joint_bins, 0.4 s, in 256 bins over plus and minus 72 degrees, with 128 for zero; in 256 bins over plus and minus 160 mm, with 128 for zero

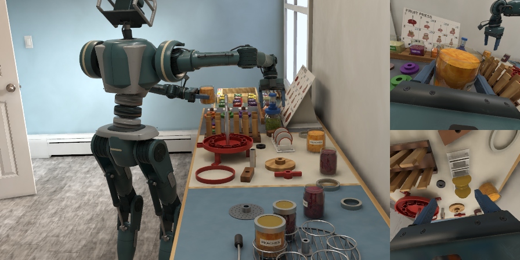R joints 108 80 -120 87 -96 99 -25, 348 -560 179, -33 -20 -92, 53 -85 0, 90. L joints 60 18 -90 81 13 12 -132, 498 -148 168, 25 -96 -10, -97 -25 0, 81. Torso joints 463. Base. Camera -1681 -1286 699, 83 47 -28, 48 -88 -5

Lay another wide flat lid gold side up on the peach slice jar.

112 124 123 111 131 111 123 208 128 128 128 128 128 128 128 165 128 128 128 128
